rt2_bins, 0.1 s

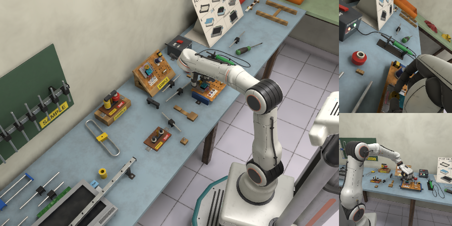R 430 -425 60, 1 0 -100, -46 -89 0, 5, tips 25 48 154, 26 85 157, 9 64 89, -14 60 80, -31 59 72. Base. Camera 248 737 1257, 18 -60 -78, -96 -29 1

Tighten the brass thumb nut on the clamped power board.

0 128 128 128 127 128 112 255 128 128 128 128 128 128 128 128 128 128 128 128 128 128 128 128 128 128
